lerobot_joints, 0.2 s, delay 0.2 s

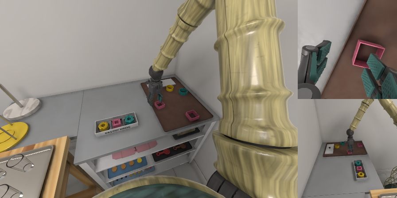R joints 143 16 -1 112 -23 -32 6, 676 -325 923, -2 1 -100, 5 -100 -1, 69. Torso joints 622. Base. Head -24 41. Camera 127 -34 1479, 69 -31 -66, -41 -91 0
{"j1.pos": 142.7, "j2.pos": 15.7, "j3.pos": -0.5, "j4.pos": 112.2, "j5.pos": -22.7, "j6.pos": -32.5, "j7.pos": 6.5, "grip.pos": 61, "t1.pos": 621.8, "forward.pos": 0.0, "left.pos": 0.0, "turn_left.pos": 0.0, "pan.pos": -23.9, "tilt.pos": 41.0}

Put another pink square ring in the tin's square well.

{"j1.pos": 141.9, "j2.pos": 19.9, "j3.pos": -2.1, "j4.pos": 109.6, "j5.pos": -26.6, "j6.pos": -33.9, "j7.pos": 3.6, "grip.pos": 61, "t1.pos": 622.0, "forward.pos": 0.2, "left.pos": 0.0, "turn_left.pos": 0.0, "pan.pos": -23.9, "tilt.pos": 41.0}
